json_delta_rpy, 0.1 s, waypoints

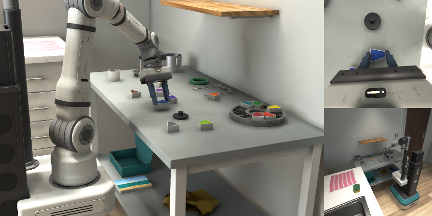R 417 126 35, 6 -45 -89, -99 -16 1, 43. Base. Camera -192 -1280 498, 38 87 -31, 92 -40 1

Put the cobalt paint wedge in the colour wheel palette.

{"arm": {"position": {"x": 40.1, "y": -21.5, "z": 6.4}, "rotation": {"roll": -0.3, "pitch": -0.1, "yaw": -27.9}, "grip": 0.34}, "base": {"forward": -0.2, "left": 0.0, "turn_left": 0.0}}
